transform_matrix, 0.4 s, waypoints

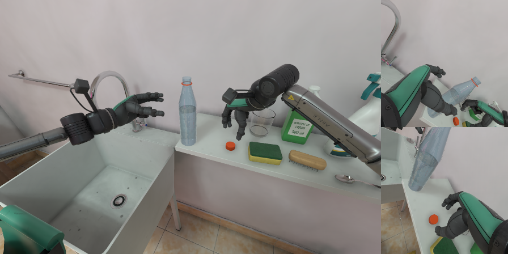R 544 61 1093, 0 0 -100, 77 64 0, 55, tips 15 12 124, 24 82 126, 6 82 125, -10 40 66, -21 39 59. L 485 288 1174, 51 -85 -12, -86 -51 -1, 92, tips 15 6 124, 24 -100 125, 6 -100 125, -10 -40 67, -22 -39 60. Camera 103 33 1406, 76 30 -58, 36 -93 -2
right matrix: -0.637 0.771 -0.002 0.544 0.771 0.637 0.002 0.061 0.002 0.000 -1.000 1.093; gripper: 0.055; thumb: 0.015 0.012 0.124; index: 0.024 0.082 0.126; middle: 0.006 0.082 0.125; ring: -0.010 0.040 0.066; little: -0.021 0.039 0.059
left matrix: 0.059 -0.859 0.508 0.485 -0.110 -0.511 -0.852 0.288 0.992 -0.006 -0.124 1.174; gripper: 0.092; thumb: 0.015 0.006 0.124; index: 0.024 -0.100 0.125; middle: 0.006 -0.100 0.125; ring: -0.010 -0.040 0.067; little: -0.022 -0.039 0.060

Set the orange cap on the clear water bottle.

right matrix: -0.636 0.771 -0.001 0.546 0.771 0.636 0.004 0.063 0.003 0.002 -1.000 1.086; index: 0.024 0.082 0.125
left matrix: 0.062 -0.858 0.509 0.488 -0.109 -0.513 -0.851 0.283 0.992 -0.003 -0.126 1.171; ring: -0.010 -0.040 0.066; little: -0.021 -0.039 0.060
